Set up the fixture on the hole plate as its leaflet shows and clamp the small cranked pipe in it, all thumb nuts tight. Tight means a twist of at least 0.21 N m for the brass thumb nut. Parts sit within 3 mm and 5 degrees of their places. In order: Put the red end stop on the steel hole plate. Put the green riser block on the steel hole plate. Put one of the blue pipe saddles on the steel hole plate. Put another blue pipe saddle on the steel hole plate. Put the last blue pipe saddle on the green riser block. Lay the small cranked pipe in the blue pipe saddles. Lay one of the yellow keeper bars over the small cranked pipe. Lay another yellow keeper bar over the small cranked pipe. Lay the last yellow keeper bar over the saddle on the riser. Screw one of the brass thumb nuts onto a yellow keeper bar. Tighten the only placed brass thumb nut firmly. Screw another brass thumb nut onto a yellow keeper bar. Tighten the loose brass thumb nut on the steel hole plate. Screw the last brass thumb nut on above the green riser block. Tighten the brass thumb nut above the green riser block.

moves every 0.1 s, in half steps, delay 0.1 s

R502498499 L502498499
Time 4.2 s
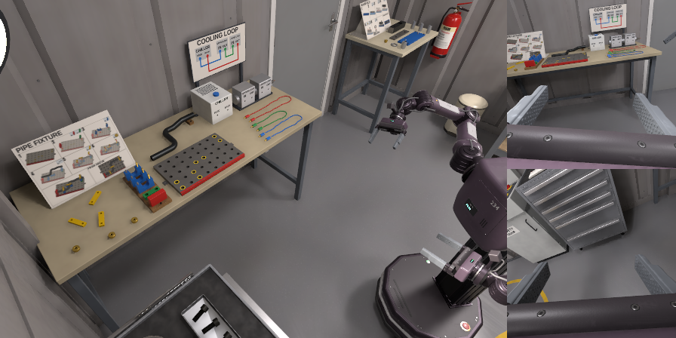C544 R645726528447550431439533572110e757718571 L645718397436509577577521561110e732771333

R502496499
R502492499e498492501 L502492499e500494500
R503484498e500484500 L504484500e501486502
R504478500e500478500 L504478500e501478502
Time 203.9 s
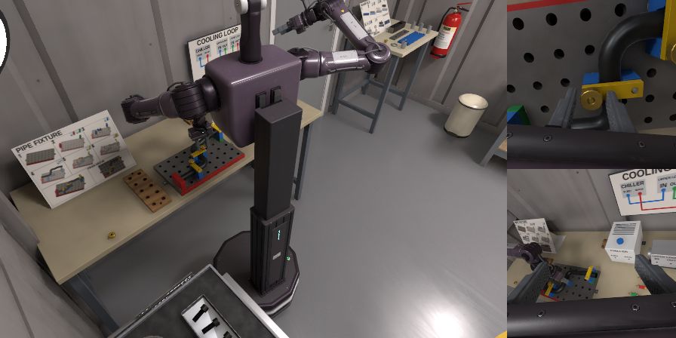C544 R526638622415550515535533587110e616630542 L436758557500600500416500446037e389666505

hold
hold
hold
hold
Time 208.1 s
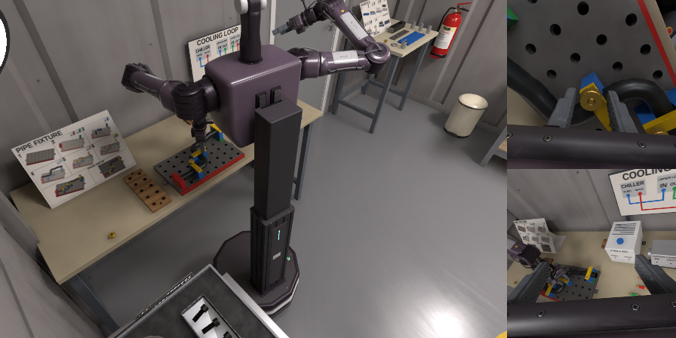C544 R526638622415550515535533587110e616631542 L437758557500600500510500400044e392641521

hold
L498498497500492500500
L498498497500454500500
L501498497500414500500
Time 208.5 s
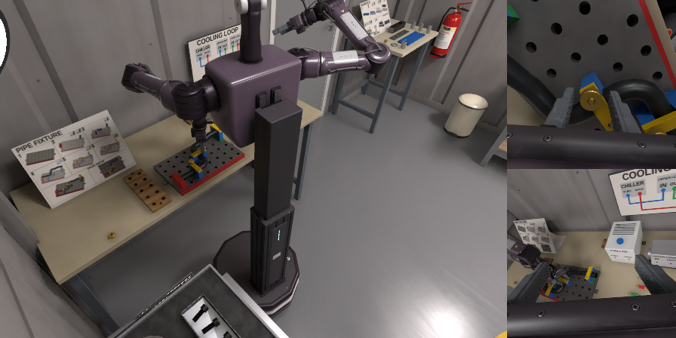C544 R526638622415550515535534587110e616631542 L436758557500600500525500403044e391643520

L501500497500396500500
L498500497500392500500
L499500498500392500500
L499498498500392500500
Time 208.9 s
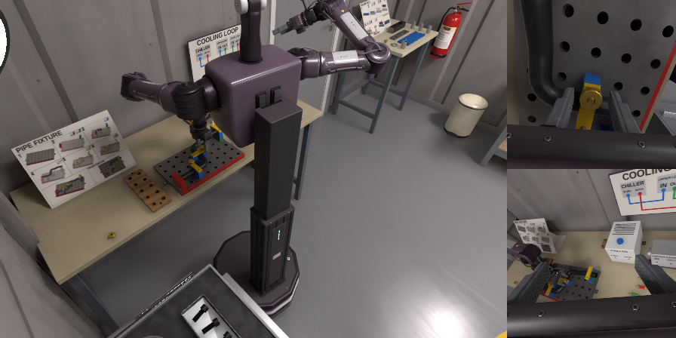C544 R526638622415550515535533587110e616631542 L436758557500600500582500443044e389648516

L501498497500394500500
L501498497501400502500
L501484497501438502500
L499468498500478500500
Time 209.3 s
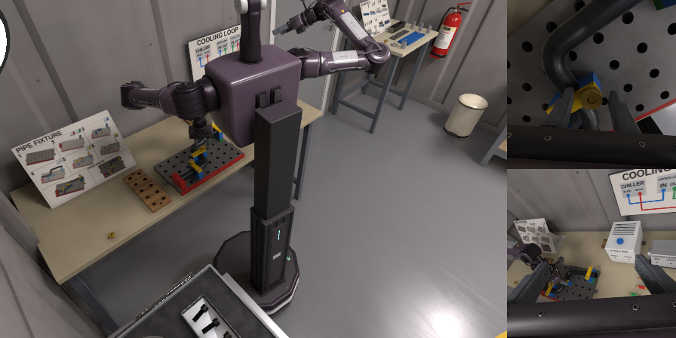C544 R526638622415550515535533587110e616631542 L437757557500600500598500518044e388655512

L499450498500494500500
L500440496500496500504
L500448496e491466501
L498464497500498500500e498468508
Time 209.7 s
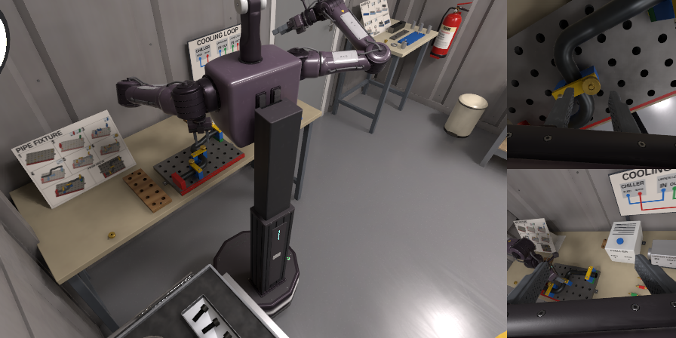C544 R526638622415550515535533587110e616631542 L436745557500600500598500522044e386649511

L499482498e500480507
L501494497
hold
hold
hold
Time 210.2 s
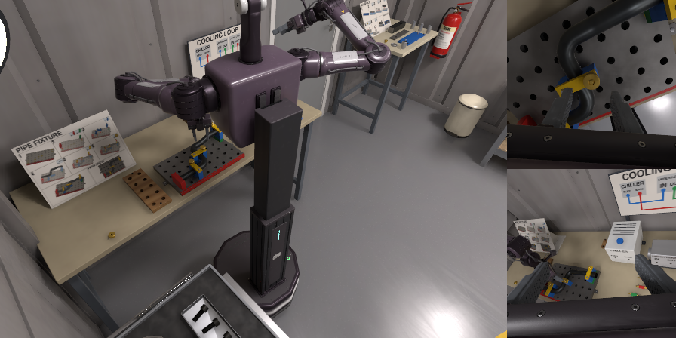C544 R526638622415550515535534587110e616631542 L436743557500600500597500523048e386647512

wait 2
L494502494499496498500
L483506492499492498500
L471512488498486497500
L461518480497480495500
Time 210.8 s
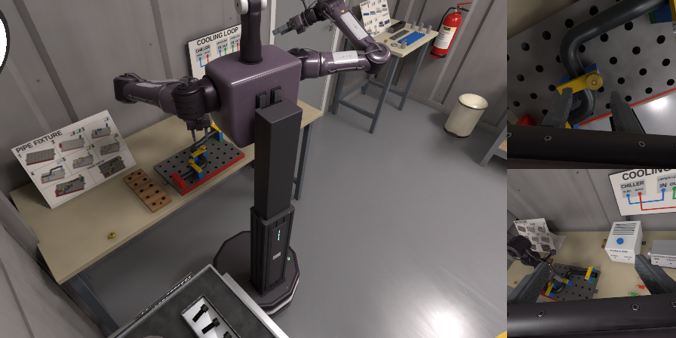C544 R526638622415550515535534587110e616631542 L434744557501600499596499527048e384647509

L448522471497474495500
L436526467497470495500e477500449
L428530458496466493500e477498441
L422534448496462493500
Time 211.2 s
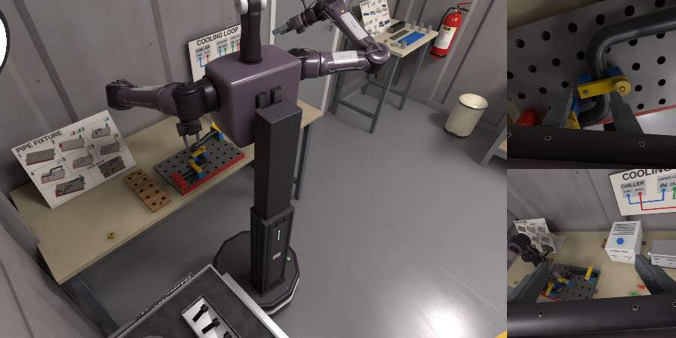C544 R526638622415550515535533587110e616631542 L421750551506600497588497547048e379648497

L413536439496458493500
L408536426496454493500
L403536412497452495500e488498408
L400534400498450497500e493488404
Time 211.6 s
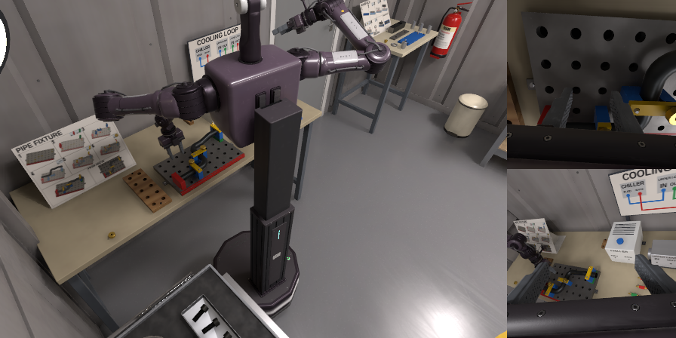C544 R526638622415550515535534587110e616631542 L404757539511599496571495570048e376649482

L401532390497450499500
L405528378497450499500
L411522369498450501500
L416516361498452504500
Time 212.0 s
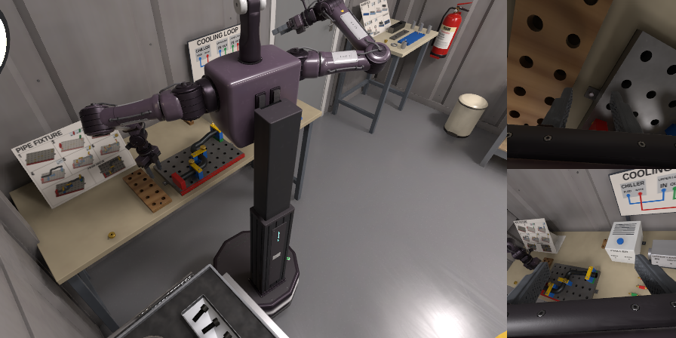C544 R526638622415550515535533587110e616631542 L380765511514599499534496594048e377646453

L424510356497456507500
L433504355497458507500
L444498357497460507500
L453494364498464508500
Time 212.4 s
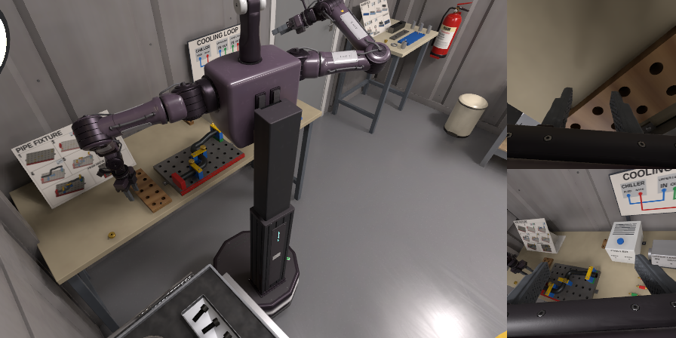C544 R526638621415550515535533587110e616630542 L363767479510599501500499600048e384640435

L464490373498468508500
L473486384496472509500
L480484399496476509500e532482458
Re500498500 L488486418497482507500e528486466
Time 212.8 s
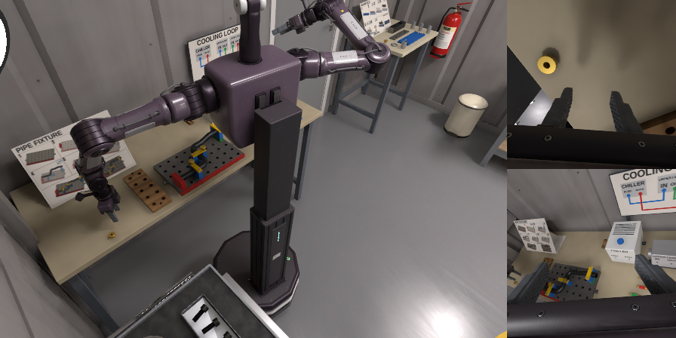C544 R526638621415550515535533587110e616631542 L355765452503600501476500597048e391635424

L492488439498486504500
L496490460499490503500
L500496478
hold
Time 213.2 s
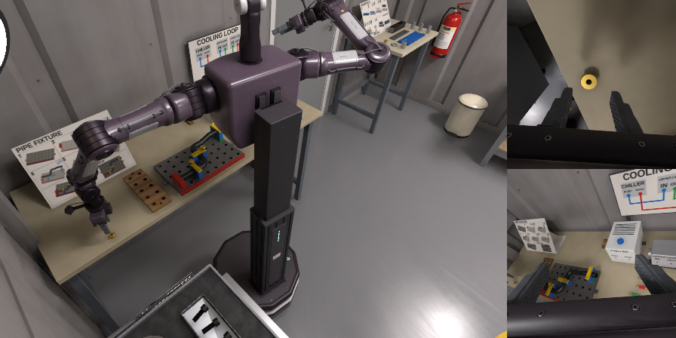C544 R526638621415550515535533587110e616630542 L354763440500600500467500594048e394633420

hold
L502498499
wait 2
L504498500
hold
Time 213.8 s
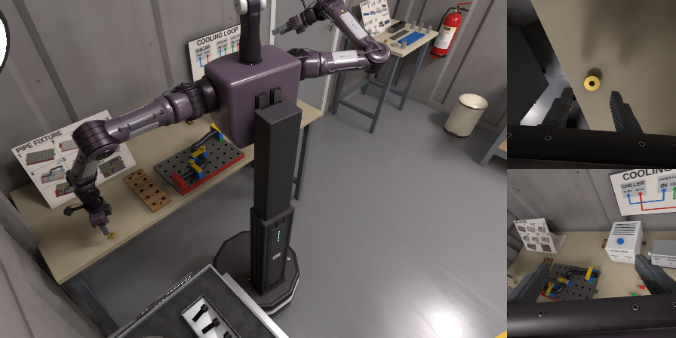C544 R526638622415550515535533587110e616630542 L353763439500600500467500594048e394633420

hold
L502516499
L503534501
L501546502
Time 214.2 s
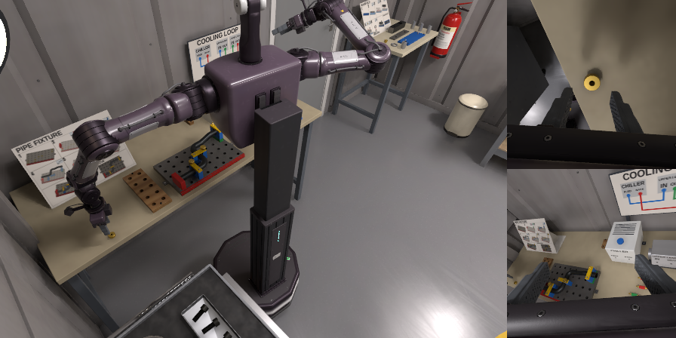C544 R526638621415550515535533587110e616630542 L354765439500600500467500594048e392634423

L500550500
L501540502
L503526501
L503516498
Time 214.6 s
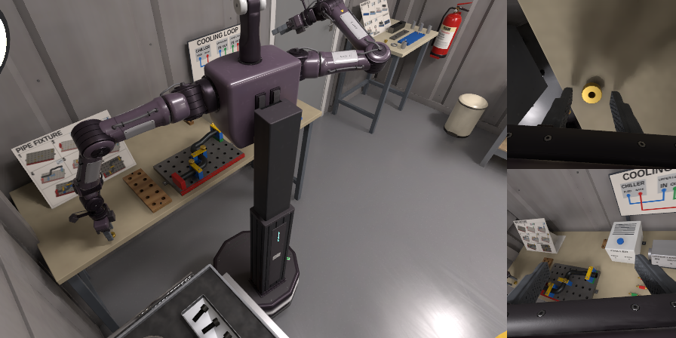C544 R526638622415550515535533587110e616630542 L353775440501600500467500594048e387639429

L503512498
L502508499
hold
hold
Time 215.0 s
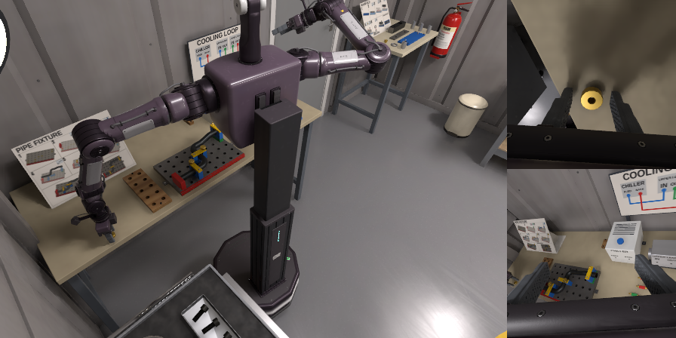C544 R526638621415550515535533587110e616630542 L354777440500600500467500594048e386640431

L502498499500500500470
hold
hold
hold
